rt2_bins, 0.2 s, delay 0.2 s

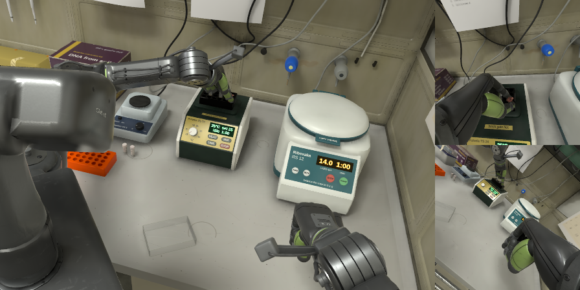R 430 -15 146, 14 24 -96, 54 80 28, 0, tips 21 44 81, 18 48 125, 6 44 74, -10 40 66, -23 39 60. L 572 443 168, 51 -12 -85, -40 -91 -12, 0, tips 17 -37 124, 16 -58 126, 6 -45 63, -10 -43 56, -22 -41 51. Camera 50 -281 685, 45 65 -61, 86 -51 9

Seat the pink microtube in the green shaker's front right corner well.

0 128 128 128 128 128 128 255 128 128 128 128 128 128 128 128 128 128 128 128 128 128 128 128 128 128 128 128 128 244 128 128 128 129 129 128 128 128 128 128 128 128 128 128 128
